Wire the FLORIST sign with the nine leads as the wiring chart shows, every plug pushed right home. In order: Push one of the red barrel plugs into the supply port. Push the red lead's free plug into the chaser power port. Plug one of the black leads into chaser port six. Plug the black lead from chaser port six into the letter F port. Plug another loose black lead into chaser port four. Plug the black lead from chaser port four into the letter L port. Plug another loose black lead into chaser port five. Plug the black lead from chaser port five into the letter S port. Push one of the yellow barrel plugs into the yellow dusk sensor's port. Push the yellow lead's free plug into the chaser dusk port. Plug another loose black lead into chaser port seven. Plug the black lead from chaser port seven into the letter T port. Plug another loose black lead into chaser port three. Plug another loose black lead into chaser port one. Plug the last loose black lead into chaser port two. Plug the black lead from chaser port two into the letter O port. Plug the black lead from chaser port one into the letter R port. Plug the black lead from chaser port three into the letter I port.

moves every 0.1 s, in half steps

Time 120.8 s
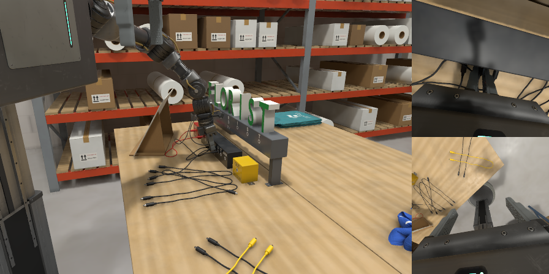C518 R474506378500600500480500402110e436404334 L505626571521598507533500405011e452510560

hold
L506500502
L498502502
hold
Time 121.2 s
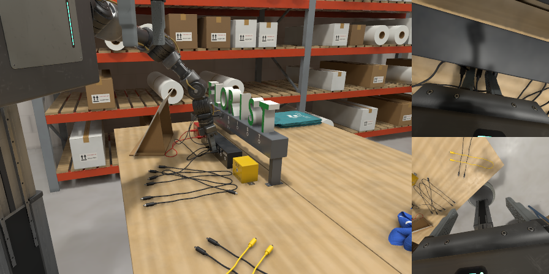C518 R475506378500600500480500402110e436404334 L506626571523597508533500406023e451510560

L498500500
hold
hold
hold
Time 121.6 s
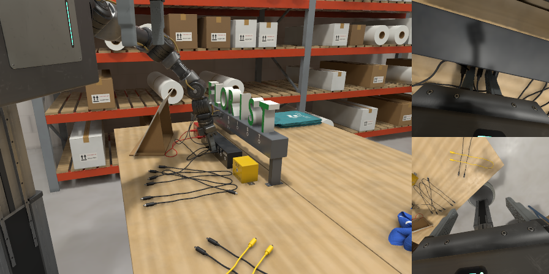C518 R474506378500600500480500402110e436404334 L506626571523597508533500406023e451510560

hold
hold
L498494500
L494486500
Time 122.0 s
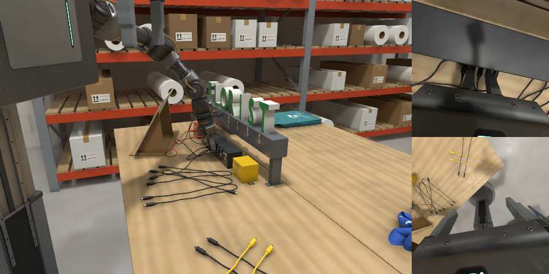C518 R474506378500600500480500402110e436404334 L505626571523597508533500406023e451510560

L486472497
L479458492
L472448478500504500500
L471448461500508500500
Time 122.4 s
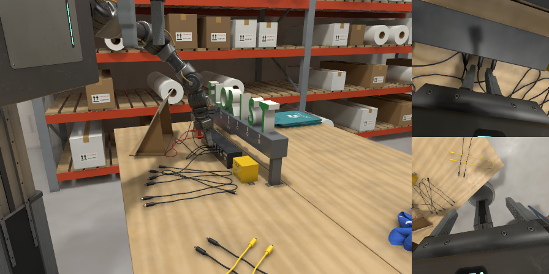C518 R475506378500600500480500402110e436404334 L501617568523597508532500405023e446503564

L481458438498518500500
L497474417498526500500
L517490393496534500500
L532504378496540498500
